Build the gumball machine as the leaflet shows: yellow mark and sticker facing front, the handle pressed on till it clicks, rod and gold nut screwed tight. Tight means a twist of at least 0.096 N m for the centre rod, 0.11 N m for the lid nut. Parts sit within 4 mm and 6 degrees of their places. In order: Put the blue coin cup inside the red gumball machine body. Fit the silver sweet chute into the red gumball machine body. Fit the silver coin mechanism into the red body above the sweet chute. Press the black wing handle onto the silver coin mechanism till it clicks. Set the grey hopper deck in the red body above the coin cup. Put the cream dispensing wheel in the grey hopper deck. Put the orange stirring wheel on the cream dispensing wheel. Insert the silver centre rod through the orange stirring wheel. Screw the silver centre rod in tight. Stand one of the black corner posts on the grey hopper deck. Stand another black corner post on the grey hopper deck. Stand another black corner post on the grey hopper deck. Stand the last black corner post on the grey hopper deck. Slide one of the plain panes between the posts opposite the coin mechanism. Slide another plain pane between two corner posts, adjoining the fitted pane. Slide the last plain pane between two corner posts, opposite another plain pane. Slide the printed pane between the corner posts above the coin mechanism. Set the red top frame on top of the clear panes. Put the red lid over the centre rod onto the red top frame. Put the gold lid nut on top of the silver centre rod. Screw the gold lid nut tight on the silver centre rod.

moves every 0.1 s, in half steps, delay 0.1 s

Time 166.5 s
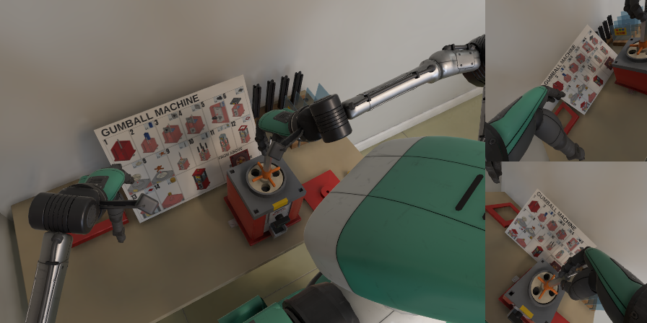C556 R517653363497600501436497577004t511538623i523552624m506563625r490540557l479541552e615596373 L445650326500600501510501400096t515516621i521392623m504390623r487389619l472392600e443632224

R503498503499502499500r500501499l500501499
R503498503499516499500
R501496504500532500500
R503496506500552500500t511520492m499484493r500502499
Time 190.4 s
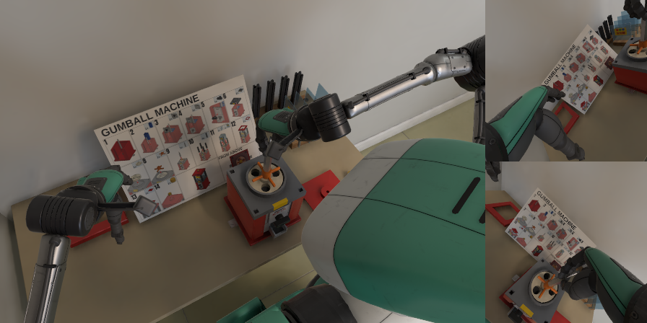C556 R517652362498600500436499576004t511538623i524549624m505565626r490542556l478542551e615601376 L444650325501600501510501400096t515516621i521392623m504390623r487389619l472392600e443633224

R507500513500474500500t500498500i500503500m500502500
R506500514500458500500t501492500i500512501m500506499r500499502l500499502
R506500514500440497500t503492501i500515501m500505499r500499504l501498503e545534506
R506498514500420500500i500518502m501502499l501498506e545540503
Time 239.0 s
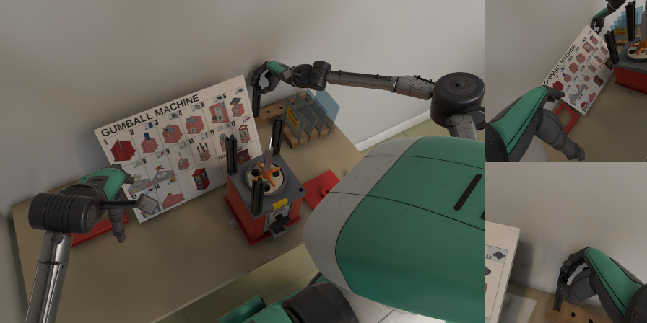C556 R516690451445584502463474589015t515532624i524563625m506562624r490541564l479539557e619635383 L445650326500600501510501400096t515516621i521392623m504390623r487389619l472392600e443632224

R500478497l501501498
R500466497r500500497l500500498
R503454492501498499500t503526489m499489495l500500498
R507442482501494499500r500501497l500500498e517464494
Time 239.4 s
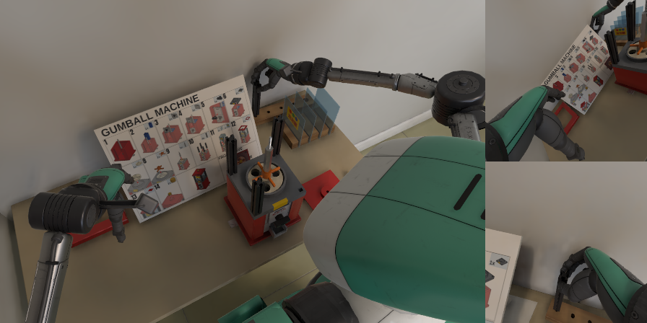C556 R516686451445584502463474589015t515532624i523563625m507561624r490540561l479540555e620633383 L445650326500600501510501400096t515516621i521392623m504390623r487389619l472392600e443632224

R512430466501490496500e533460488
R517422449503484494500i499486495r500501497l500501498e541464485
R522418434501480493500
R525410425501476493500
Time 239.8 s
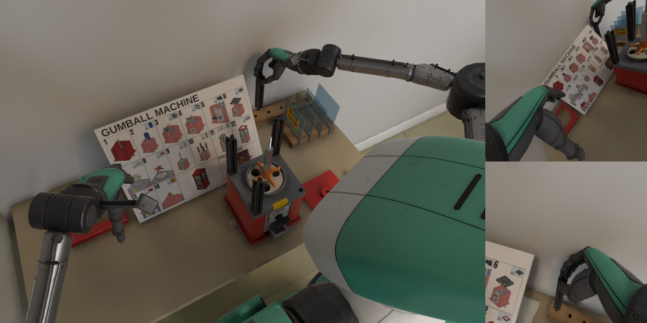C556 R518673444447585500456473586015t515532624i523562625m507561624r490541558l479540553e626626381 L445650326500600501510501400096t515516621i521392623m504390623r487389619l472392600e443632224

R526406421501472493500r500501499l500501499
R526404418501472493500
R527408417500470492500
R527416414501468490500e534486478
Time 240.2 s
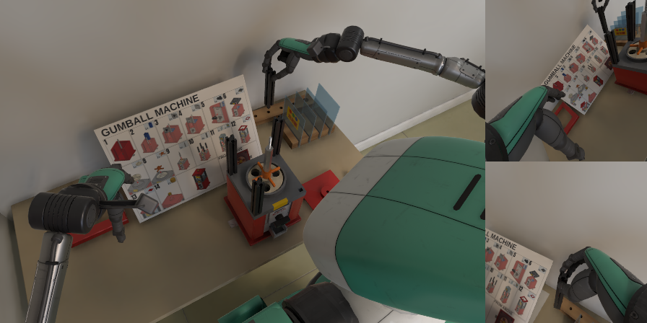C556 R524654428452587493441474576015t515532624i524562625m507561624r490542556l478541551e637622376 L445650326500600501510501400096t515516621i521392623m504390623r487389619l472392600e443633224

R528432408501462490500e528488480
R528450400500456492500e526498483
R528470394500448492500e521506487
R528486388499442490500e514508492
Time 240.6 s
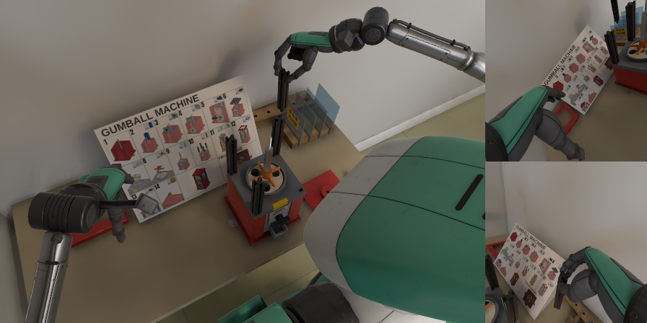C556 R530640409461591483422477558015t515532624i524562625m507561624r490542556l478541551e644620371 L445650326500600501510501400096t515516621i521392623m504390623r487389619l472392600e443632224

R528494383496438493500e513508493
R528502380492436494500e506508497
R525504386490434496500e494506506
R519510394487432498500e482504513
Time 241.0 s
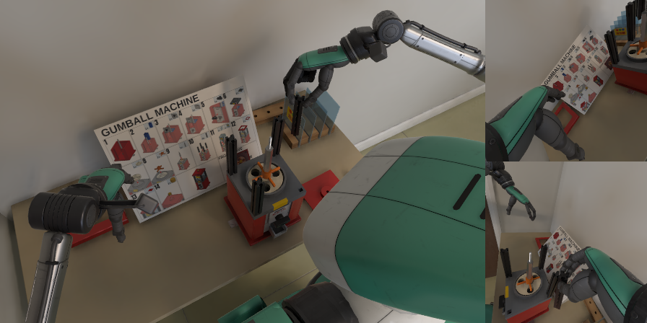C556 R536638385476592468404483521015t515532624i524562625m507561624r490542556l478541551e647622370 L445650326500600501510501400096t515516621i521392623m504390623r487389619l472392600e443633224

R511516405483432500500
R502526422482434501500
R496528442483444503500
R495530460486458503500
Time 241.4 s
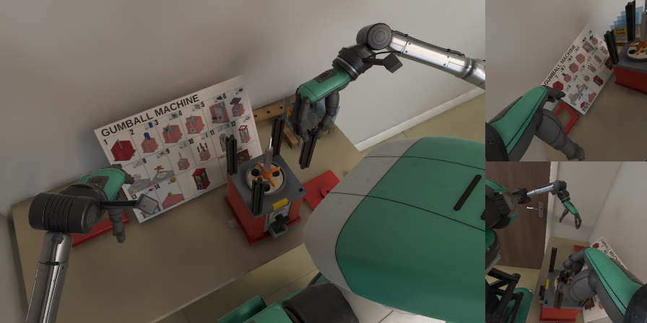C556 R539642364496588453404483476015t515532624i524562625m507561624r490542556l478541551e642623373 L445650326500600501510501400096t515516621i521392623m504390623r487389619l472392600e443633224

R497526477490474501500
R500520489496486501500
R500512497
hold
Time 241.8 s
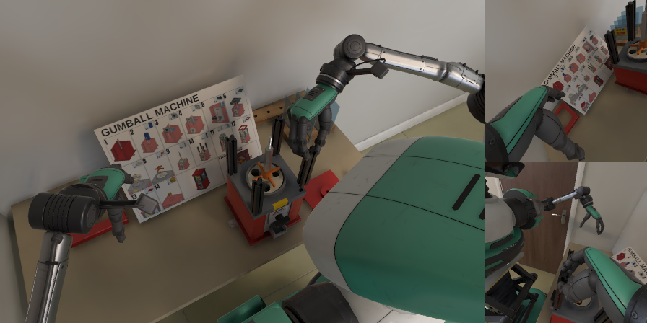C556 R539647358505585448412479457015t515532624i524562625m507561624r490542556l478541551e636626377 L445650326500600501510501400096t515516621i521392623m504390623r487389619l472392600e443633224

hold
hold
R501500499
R501502499
R501506499500502500500
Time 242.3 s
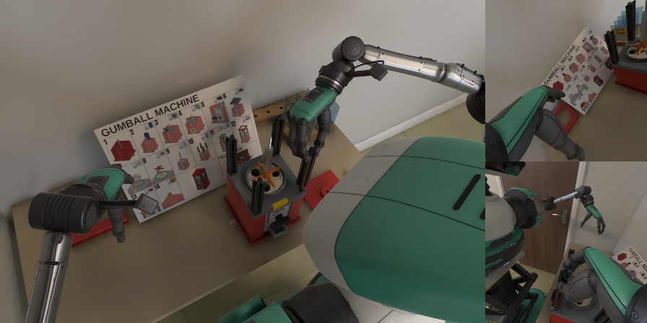C556 R539648358506585448412479457015t515532624i524562625m507561624r490542556l478541551e636626377 L445650326500600501510501400096t515516621i521392623m504390623r487389619l472392600e443633224

R501510499
R501510499
R500510500
R500512500
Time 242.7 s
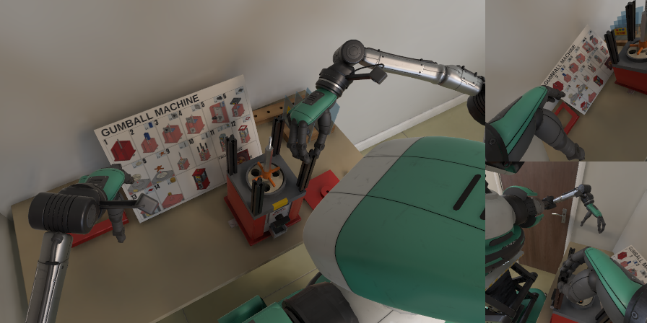C556 R539650358505585448412479458015t515532624i524562625m507561624r490542556l478541551e637627377 L445650326500600501510501400096t515516621i521392623m504390623r487389619l472392600e443633224

R500512500
R500512500
R501510501
R501510499e506496497
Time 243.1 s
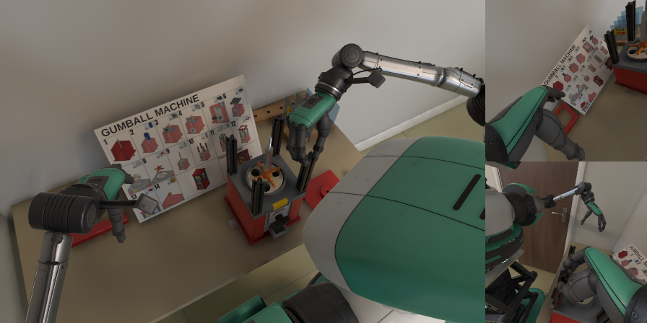C556 R539652358505585448412479458015t515532624i524562625m507561624r490542556l478541551e637628377 L445650326500600501510501400096t515516621i521392623m504390623r487389619l472392600e443633224

R501508499
R500506500
hold
R500502500
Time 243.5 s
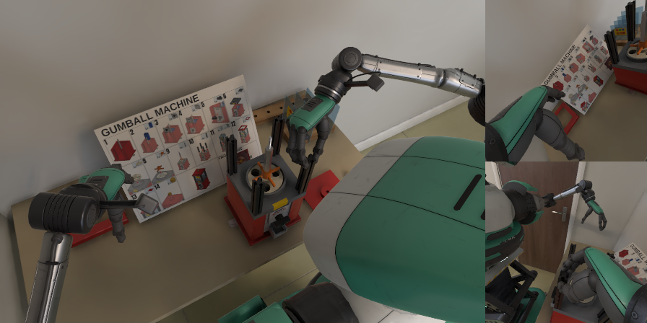C556 R539654358505585448412479458014t515532624i524562625m507561624r490542556l478541551e637627377 L445650326500600501510501400096t515516621i521392623m504390623r487389619l472392600e443632224

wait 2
Rt501514496i499492498m499495498
R500500500t500499500i500499500m500499500
Ri500501500m500501500
R500500500t500499500i500502500m500502500
R500496503t500499500i500503500m500502500
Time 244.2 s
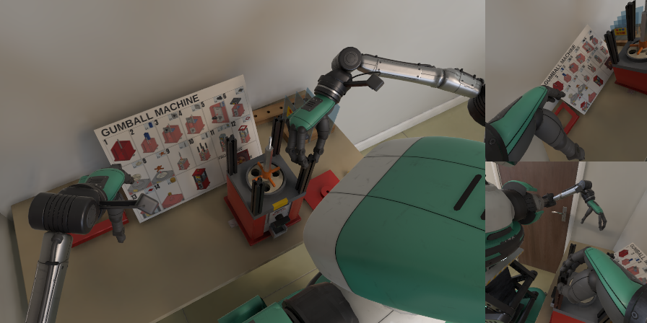C556 R539654358505585448412479458018t515530624i524564625m507563625r490542556l478541551e637627377 L445650326500600501510501400096t515516621i521392623m504390623r487389619l472392600e443633224

R500488508t500498500i500503500m500503500
R503476523501500501500t500494500i500505500m500505500r500500503l500500502
R505466537504500501500t500495500r500499504l500499503
R515464558511502503500r500497505l501498506
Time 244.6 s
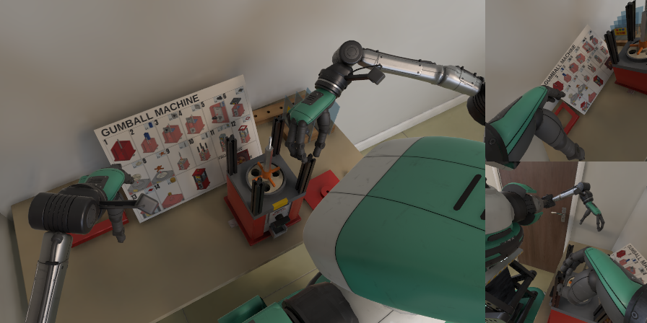C556 R539651362505585448412479458026t515526624i524568625m507567625r490542558l478541552e637627377 L445650326500600501510501400096t515516621i521392623m504390623r487389619l472392600e443633224

R525470577518502504500r500499506
R537480595525502506500i499500500m500501500l500500503
R546490604531502506500r500501503l500500502e516488490
R552496609534504506500r500500502l500500502
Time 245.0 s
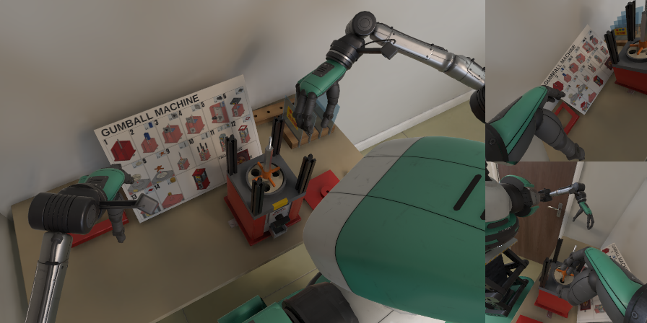C556 R545646379501592461412482457030t515524624i524570625m507569625r490541564l478540557e637625376 L445650326500600501510501400096t515516621i521392623m504390623r487389619l472392600e443632224

R552496609534502506500
R553498611534502506500
R553500611534502506500l500499501
R552508606532504507500e509496497
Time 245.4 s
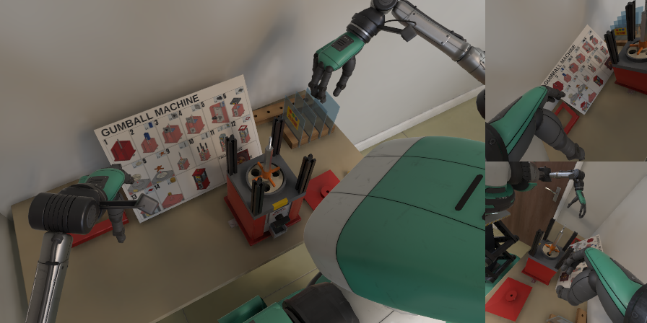C556 R556645403496599484411489455030t515524624i523570625m507569625r490540565l478540559e640624375 L445650326500600501510501400096t515516621i521392623m504390623r487389619l472392600e443632224

R547520599531504509500
R542542588528502506500
R535564578525502506500
R532586567521502504500
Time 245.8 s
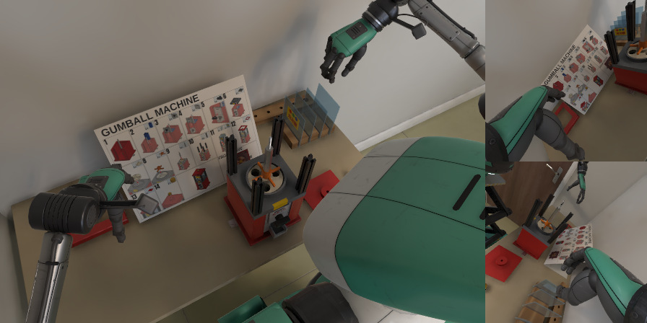C556 R565652423490599504411493455030t515524624i523570625m507569625r490540566l478539560e641625374 L445650326500600501510501400096t515516621i521392623m504390623r487389619l472392600e443633224

R529600558520502503500
R526606553517502503500e509524497
R524604550516502504500e504522499
R518590541514502503500
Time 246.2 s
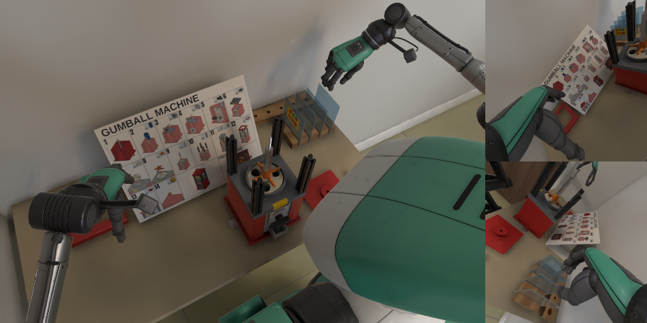C556 R571672436488598517410496456030t515524624i523570625m507569625r490540566l478539560e643631374 L445650326500600501510501400096t515516621i521392623m504390623r487389619l472392600e443633224

R514572531511502503500
R506546520
R503528511
R500512503503500500500
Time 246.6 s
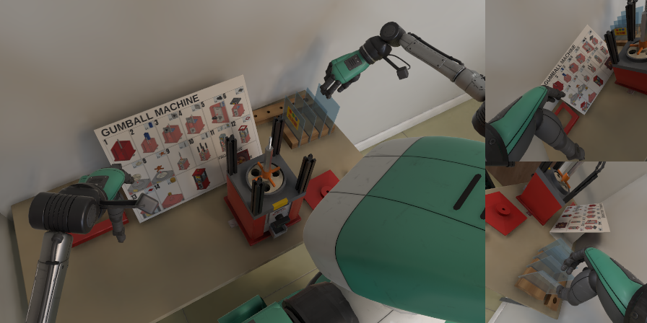C556 R574686443486596523410498456030t515524624i523570625m507569625r490540566l478539560e642635374 L445650326500600501510501400096t515516621i521392623m504390623r487389619l472392600e443633224

hold
hold
hold
hold
R499504501t500504500i500495500m500496500
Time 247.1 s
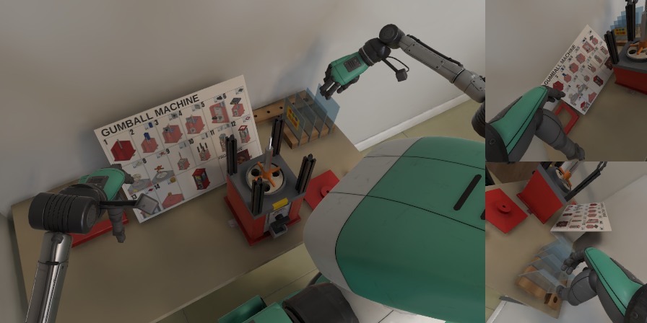C556 R574687443486596524410498457030t515524624i523570625m507569625r490540566l478539560e642635374 L445650326500600501510501400096t515516621i521392623m504390623r487389619l472392600e443633224

R499510504499500501500
R497518506497498500500i500495500m500496501
R497524508t500503501i500495500m500496501
R496528507t500503500i500495500m500496500
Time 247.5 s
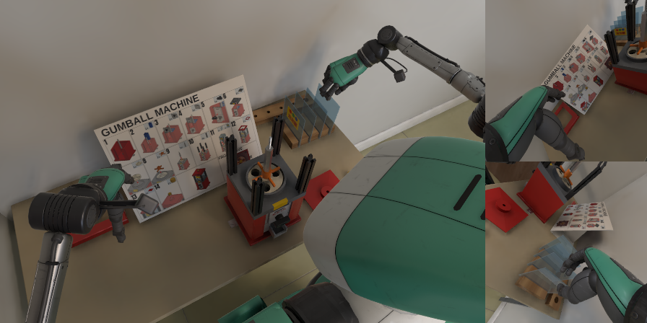C556 R573690444486596522410497456022t515528624i523564625m507565625r490540566l478539560e641636375 L445650326500600501510501400096t515516621i521392623m504390623r487389619l472392600e443633224

R497528508t500504500i500495500m500494500
R497520506t500505500i500494500m500494500
R497512503i500494500m500495500
R499504501t500504500i500494500m500494500
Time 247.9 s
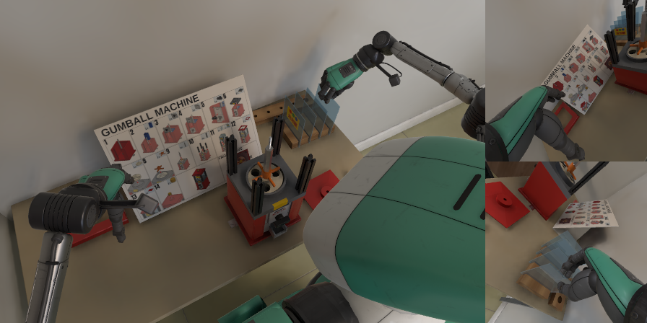C556 R573695445486597522410498456011t515533624i524558626m507559626r490540566l478539560e638638376 L445650326500600501510501400096t515516621i521392623m504390623r487389619l472392600e443633224

Rt500505500i500494500m500494500
Rt500505500m500494500
R501500499499500501500t500505500
Rt500503499i499497499m500498499
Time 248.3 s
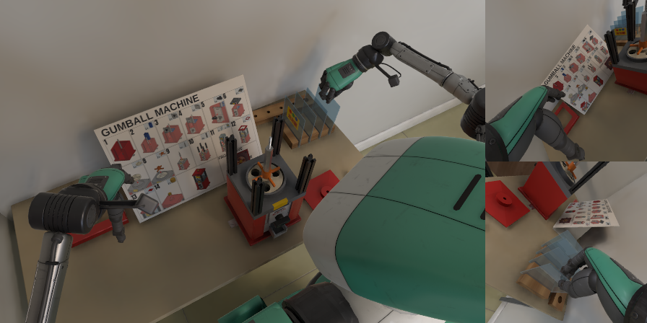C556 R572695445486596522410497456001t515537625i524552626m507552626r490540566l478539560e638638376 L445650326500600501510501400096t515516621i521392623m504390623r487389619l472392600e443633224

Rt501510496i499494497m499496497r500500499l501501498
R500500500t502516493i498491496m499493495r500500497
R500492500t502518493i498491496m499492496l501501497
R500484500r500500497
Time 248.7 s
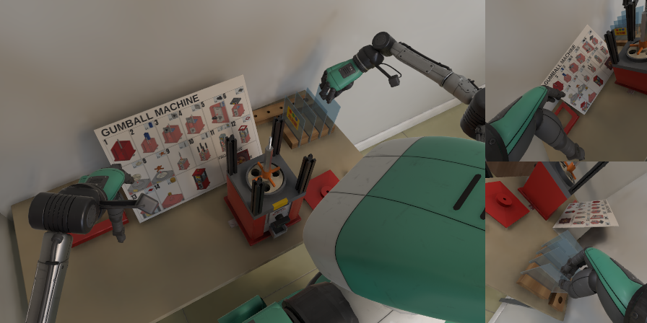C556 R573695445486597522410497456000t515538624i524551625m506551625r490540564l479540558e638638376 L445650326500600501510501400096t515516621i521392623m504390623r487389619l472392600e443633224

R500472500r500500497l500500498
R501462499l500500498
R500446494500502500500r500500497l500500498e509476497
R499434490500504500500
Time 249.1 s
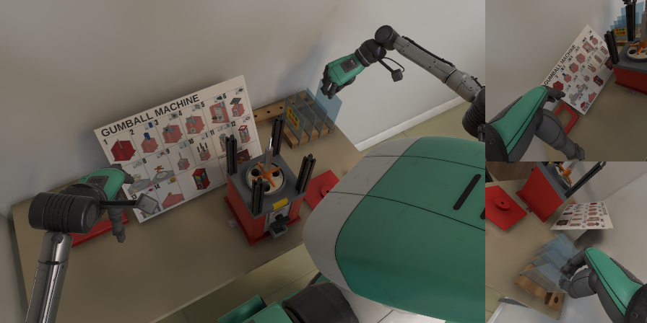C556 R573689445486597522410497456000t515538624i524551625m506551625r491540561l479540555e639637376 L445650326500600501510501400096t515516621i521392623m504390623r487389619l472392600e443633224

R494420480500506500500r499500497l500501498
R492408469499510499500
R489396460499514499500
R486388455499516499500r500501499l500501498
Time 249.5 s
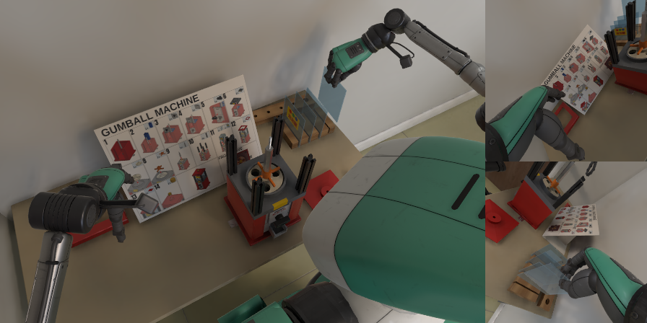C556 R571672440487597523408497461000t515538624i524551625m506551625r490540558l478541553e643632374 L445650326500600501510501400096t515516621i521392623m504390623r487389619l472392600e443633224

R483384452499518499500e521472482
R483384452499518499500e516470487
R483384452497518500500r500501499e507468487
R483386449497518500500
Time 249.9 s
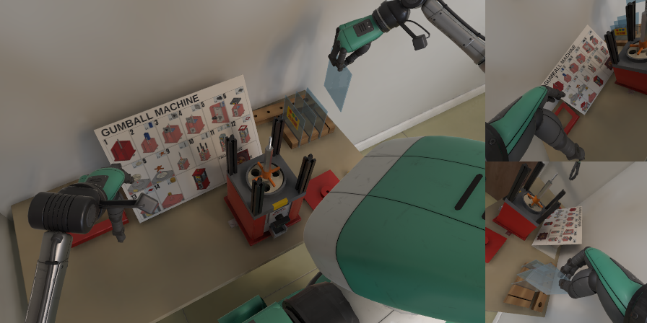C556 R568648430491597523404497474000t515538624i524551625m506551625r490541557l478542551e647626370 L445650326500600501510501400096t515516621i521392623m504390623r487389619l472392600e443632224

R482384450499518499500
R481388449499520499500r500502499
R474400445497524500500
R464414438497528500500
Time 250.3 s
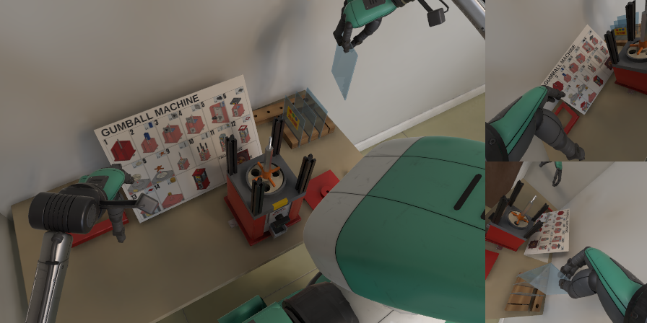C556 R565624420494597523401497488000t515538624i524551625m506551625r490543556l478542551e647620369 L445650326500600501510501400096t515516621i521392623m504390623r487389619l472392600e443632224

R450440429499538499500e487460496
R436462420500546497500
R423482413501552499500
R414494410503558500500
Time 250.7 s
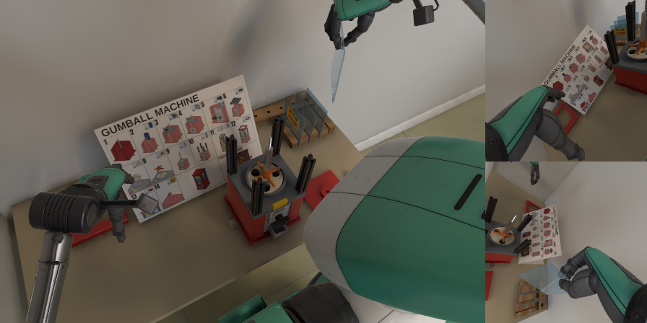C556 R553613405502597523401498516000t515538624i524551625m506551625r490543556l478542551e644612369 L445650326500600501510501400096t515516621i521392623m504390623r487389619l472392600e443632224

R410500412503560500500e438434502
R407500414506560500500e417420498
R402498426507560499500e391414492
R394498441508560500500e370416482
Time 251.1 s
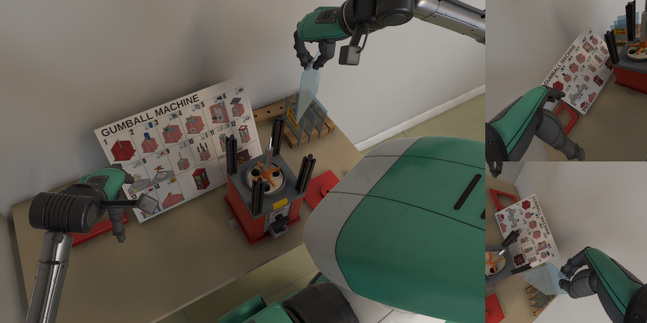C556 R535613387513596523417497556000t515538624i524551625m506551625r490543556l478542551e631599370 L445650326500600501510501400096t515516621i521392623m504390623r487389619l472392600e443633224

R394502458508556500500e363430472
R400508472508548500500e369448467
R422512484508536500500
R448514490507526501500
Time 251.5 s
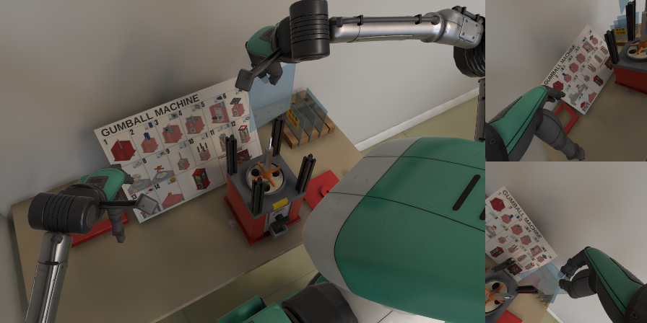C556 R514613378522595522443494582000t515538624i524551625m506551625r490543556l478542551e603584364 L445650326500600501510501400096t515516621i521392623m504390623r487389619l472392600e443633224

R475514494
R490512499501504501500
hold
R500502500
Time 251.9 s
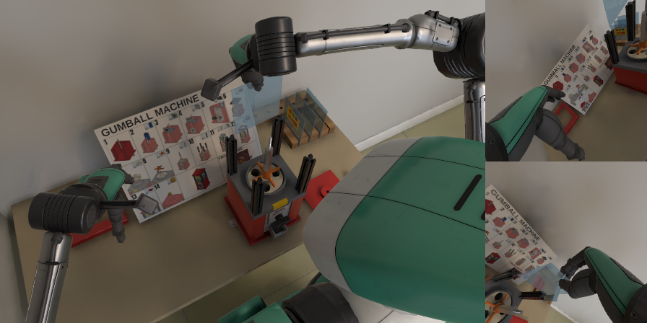C556 R508616378523595522451492587000t515538624i524551625m506551625r490543556l478542551e593583362 L445650326500600501510501400096t515516621i521392623m504390623r487389619l472392600e443632224

R500500500500500500500
hold
hold
R500500497499502499500
R497504497500504497500
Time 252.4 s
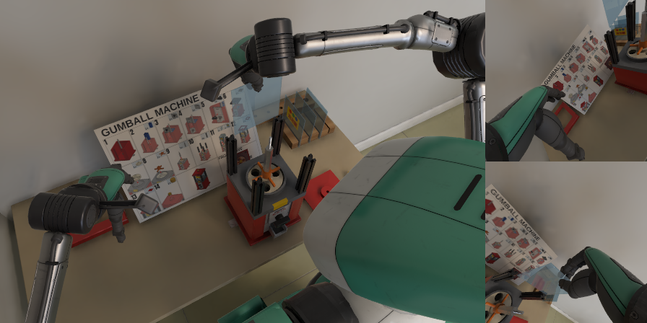C556 R508616378523595522451492587000t515538624i524551625m506551625r490543556l478542551e593583362 L445650326500600501510501400096t515516621i521392623m504390623r487389619l472392600e443632224

R496506496
R494506497501504499500
R499506499
R500506500
